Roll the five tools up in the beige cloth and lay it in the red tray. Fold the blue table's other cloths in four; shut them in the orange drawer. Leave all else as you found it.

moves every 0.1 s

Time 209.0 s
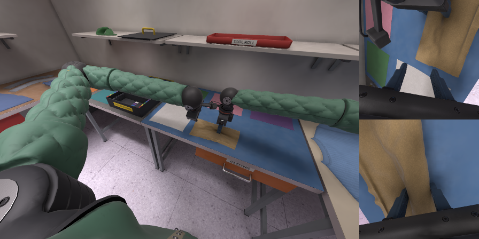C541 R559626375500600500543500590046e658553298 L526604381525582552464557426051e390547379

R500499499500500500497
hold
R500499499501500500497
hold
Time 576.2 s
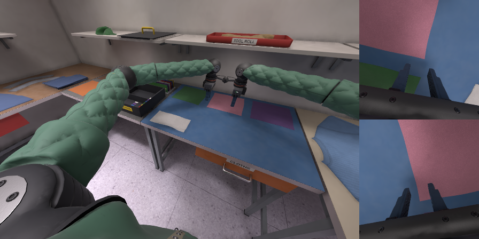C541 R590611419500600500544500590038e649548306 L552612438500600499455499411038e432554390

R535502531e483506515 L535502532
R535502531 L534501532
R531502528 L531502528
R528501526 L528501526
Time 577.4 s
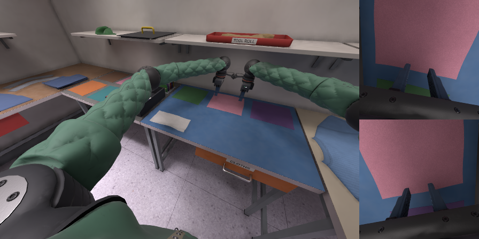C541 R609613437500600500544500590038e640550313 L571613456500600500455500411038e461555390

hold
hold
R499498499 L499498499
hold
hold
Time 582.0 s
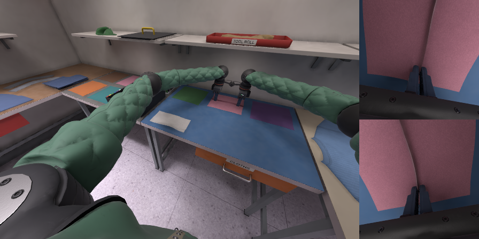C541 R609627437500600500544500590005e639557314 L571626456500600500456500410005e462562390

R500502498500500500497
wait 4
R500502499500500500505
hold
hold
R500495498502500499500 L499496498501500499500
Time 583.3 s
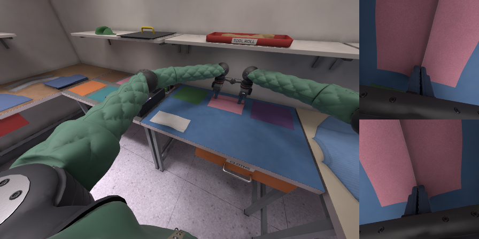C541 R608620435503600508544491589002e644552309 L570620454503600507456508411002e456558390

R496473490507500496500 L496473490508500496500
R496476488507500497500 L494477488507500496500
R494477487508500497500 L495476487508500496500
R494478485508500496500 L493477486508500496500
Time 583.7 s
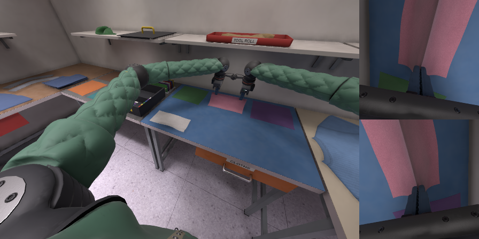C541 R606609431509598519543479588002e651545303 L568609450509598519457521412002e446552391

R493478484508500496500 L493478485508500496500e485494500
R493477483508500496500 L493478484508500496500e483494499
R492480482507500497500 L492480482507500497500e486493499
R491486480505500498500 L491485479505500498500
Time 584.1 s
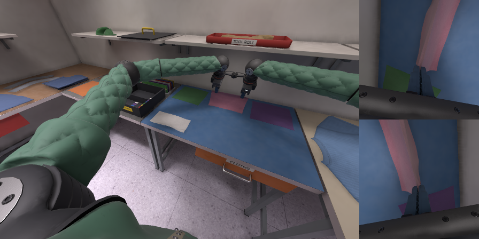C541 R604601425514594530542467585002e657540297 L566601443514594530458533415002e436548391

R491488478503500498500 L490488478503500498500
R490489476 L490490476
R489491475501500499500e505497494 L489491475501500499500
R489493474e506499493 L489493475501500500500
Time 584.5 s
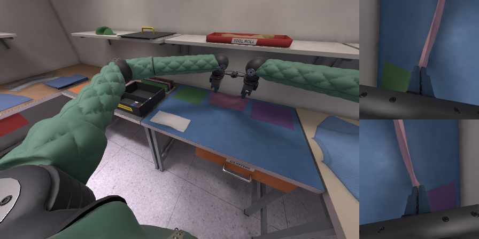C541 R599597415516593533541463583002e661537292 L561597434516593533459537417002e428547390

R489495474501500500500e506500493 L489495475
R490498476 L490498476
R492499480 L491499479500500500500
R493500484 L493500484
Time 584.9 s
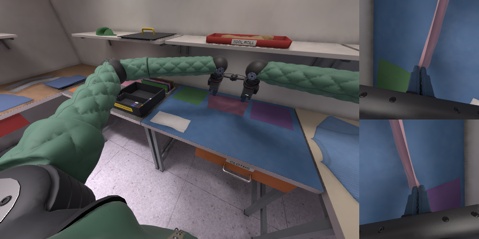C541 R595597406516592534541462583002e664537288 L557597424516593534459538417002e422547389

R495500489 L495499489
R497499493 L497499494
hold
hold
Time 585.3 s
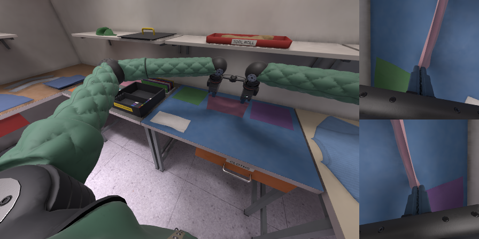C541 R594597403516593534541462583002e665537287 L556597422516593534459538417002e421547389

hold
hold
hold
hold
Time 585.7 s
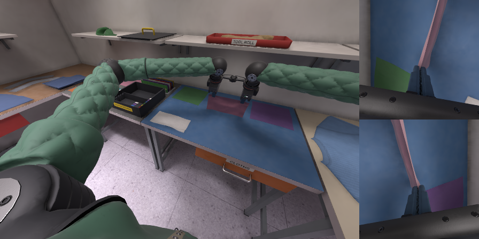C541 R594597403516593534541462583002e665537287 L556597422516593534459537417002e421547389

hold
hold
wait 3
R499503496502500499500 L499503495502500499500
R497508492503500498500 L497507492503500499500
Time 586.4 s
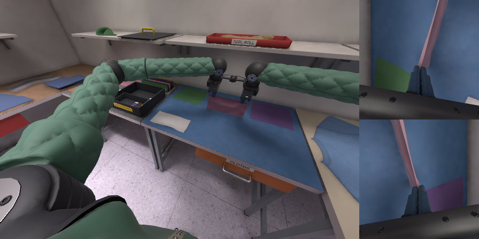C541 R594597402517592535541461583002e665537286 L556598421517592535459538417002e421547389

R495512488504500498500 L495512488505500498500
R494514485505500498500 L494514485505500498500
R493516483505500498500e503509497 L493516483505500497500
R492517483505500498500 L493516483505500498500
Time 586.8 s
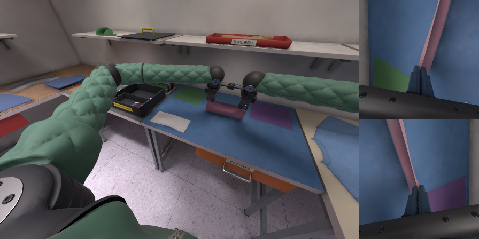C541 R591604397520589541540455580002e668540284 L553604416520589541461545420002e416551388

R492516483504500498500 L492516483505500498500e494510499
R493516482504500498500 L492515483504500498500
R493514482505500497500 L492514482504500498500
R492514482505500497500 L492514481504500498500
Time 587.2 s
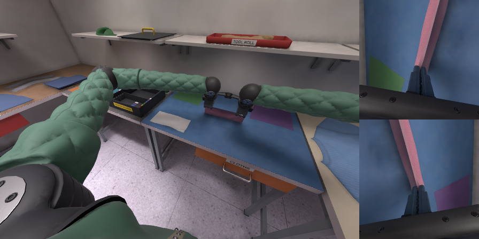C541 R588611390522585547538448576002e669543282 L550611409522586547462552423002e412554387

R492514482504500498500 L492514482505500498500
R492514482504500498500 L492514482505500498500
R492513482505500498500 L493514482505500498500
R492512481505500498500 L492512481504500498500
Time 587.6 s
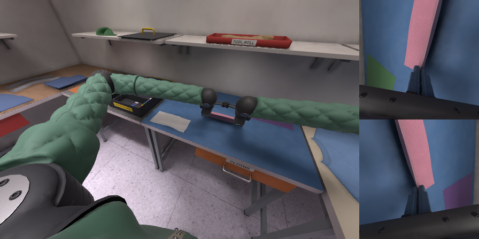C541 R585617383525581553536442573002e671547281 L547617402525581552464558427002e408559386

R492512480504500498500e501509499 L492511480504500498500e496510498
R492511480503500498500 L491511480503500498500e497508498
R492509481502500498500 L492510481503500499500
R493509483502500499500 L493508483503500499500
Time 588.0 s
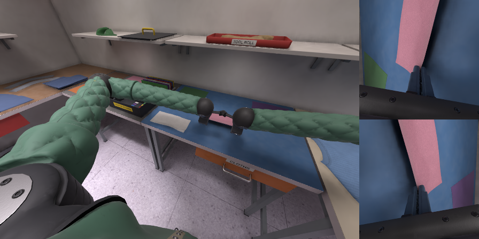C541 R581622375527578556534437570002e671550281 L543622394527578556465562430002e406562385

R494506487502500499500 L495505487502500499500
R496504491 L496504491
R498501495 L498502495
L499499498501500500500
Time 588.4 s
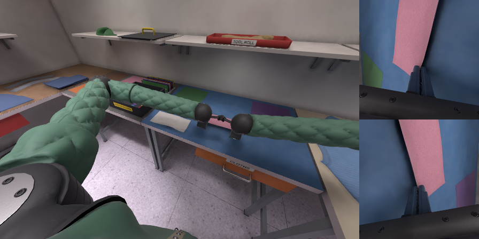C541 R579624371528577558534436569002e671553281 L541625390528577558466564431002e405564385

L500498499
R500499499501500500500
hold
hold
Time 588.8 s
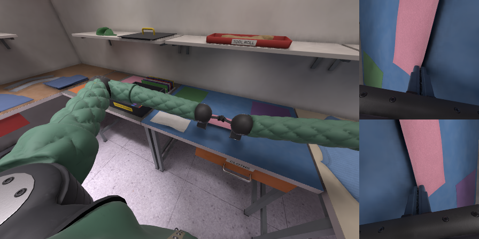C541 R579625371528576558534435569002e671553280 L541625390528576558466564432002e405564385

R501497500500500500510 L501498500500500500510
R501496501500500500512 L501497501500500500512
R501496502 L501496501
R501496501500500500504 L501495500500500500504
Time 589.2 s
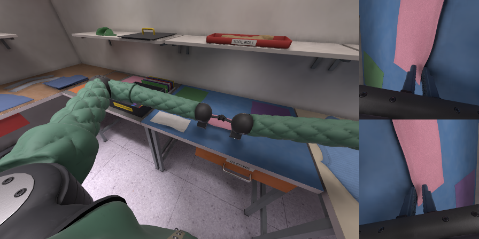C541 R580624372528576558534436569014e671552280 L542624390528577558466564431014e405564385

R500490496 L500490497
R501484492499500500504 L501484493499500500504
R507481493495501503500 L508481494495501503500
R515481497491502506504e507485487 L516481497491501506504
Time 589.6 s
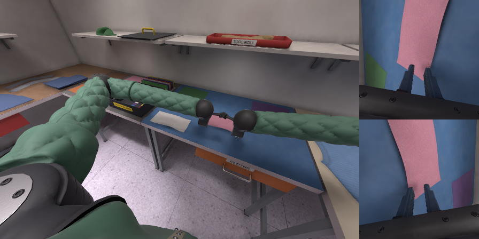C541 R581619370527579556535438570022e673549278 L543619389527579555465562430022e407561385

R522483501488502507500 L523482501488502507500
R526484504487502508503 L526483504487502508503
R528487505488501507500 L529486506488502507500
R531489506489501506500 L532490507489501506500
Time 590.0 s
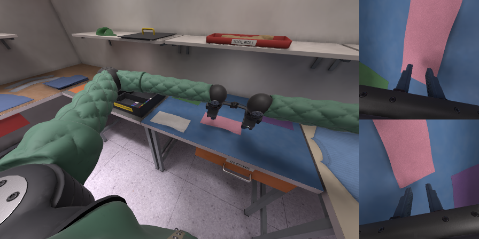C541 R591613372519589540543455579029e677544271 L553613391519590540457544421029e419555389

R536493508490501505500 L537494509490500505500e544495508
R540496510492500504503e506501488 L540496510492500504503
R541499510493500504500e505503490 L541499511493500504500
R543499511493500504500e504503492 L543499511493500503500
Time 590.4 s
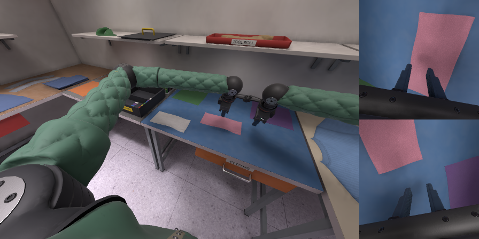C541 R607612376513595528546469583032e680543264 L570612395513595528454530416032e437553391

R541501510492500504500e502505496 L541501511492500503500
R541498511492500503503e500504500 L542499512492500503503
R541498511493500503500e500506501 L542499512493500503500
R541499511493500503500e499504503 L542499511493500503500
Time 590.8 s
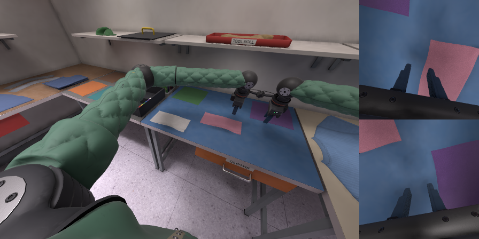C541 R625612380508598517547481586035e681544260 L588612400508598516453518414035e457553391

R542499510492500503500 L541498511493500503500
R541499511492500504503 L541499511493500504503
R540498511493500504500 L540498512493500503500
R540499512493500503500 L540499512493500503500
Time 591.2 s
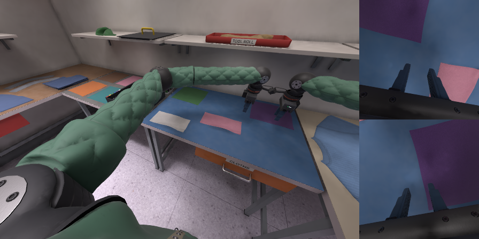C541 R642612385501600506548494588038e680544262 L605612405502600505452505412038e478555388

R540500515495500501500e491505521 L539500516496500502500
R537501520498500500500e490504521 L538502520498500501500
R535502523 L536503524
R535503524 L535503525
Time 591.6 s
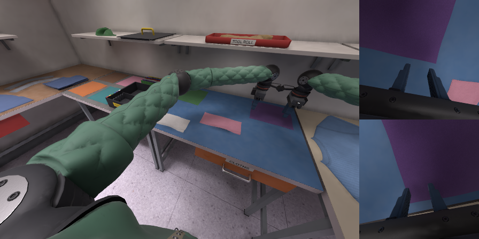C541 R659613393499600500548500588038e677546267 L622613414499600499452499412038e499556380

R533502523 L532503524
R529501520 L528502521
R522500516 L521501516
R514500510e488504522 L513500510
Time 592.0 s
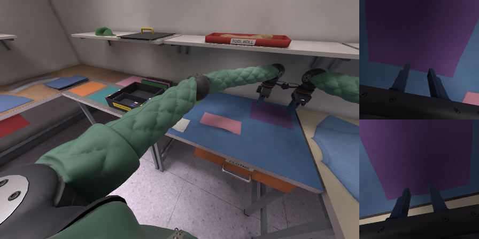C541 R672615402499600500548500588038e673548274 L634615422499600499452499412038e518557370

R505498505500500499500e491504517 L505499505e528501480
R500497502e493506512 Le519500486
hold
hold
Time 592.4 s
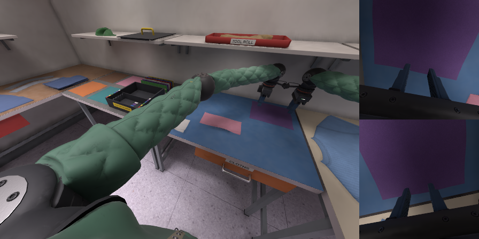C541 R673615403500600500547500588038e672547276 L636615424500600500452500412038e521556368

hold
hold
hold
R498497500
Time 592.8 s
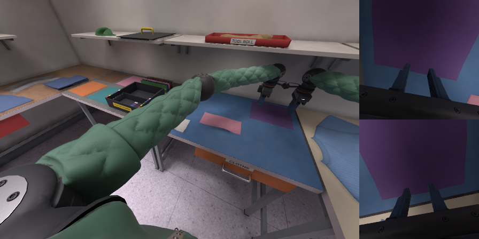C541 R673615403500600500548500588038e672547276 L636615424500600500452500412038e521556368

hold
hold
hold
R499502499 L498501498
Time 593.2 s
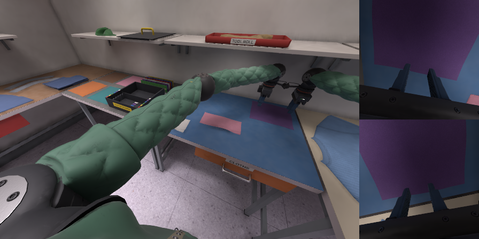C541 R673615404500600500548500588038e672547276 L636615424500600500452500412038e521556368

R499506499 L498505498
R499510499 L498510498
R500512499 L499513498
R500514500 L499514498
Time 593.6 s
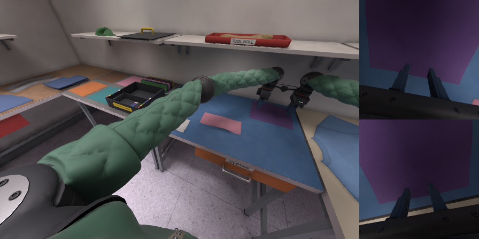C541 R674621404500600500548500588038e672549276 L637621424500600500452500412038e522558368

R499514500 L499514498
R498512499 L498512499
R499510499 L498511499
R499507499 L498508498
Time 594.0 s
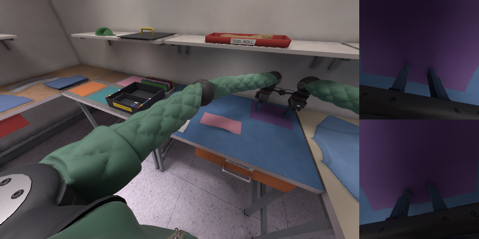C541 R674627404500600500548500588038e672553277 L637627424500600500452500412038e522562367

R499504499 L498505498
R499502499
L498502499500499500500
hold
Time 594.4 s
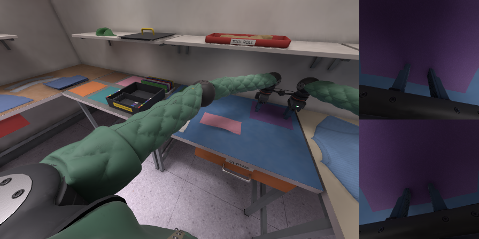C541 R674627404500600500548500588038e672553277 L637627424500600500453500412038e523562367

hold
R499502499500500500496 L498502498500500500493
hold
hold
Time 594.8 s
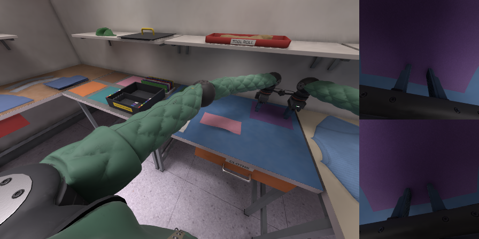C541 R674627404500600500548500588035e672554278 L637627424500600500453500412032e523562367

R499502499500500500497 L498502499500500500490
hold
L498502499500500500509
hold
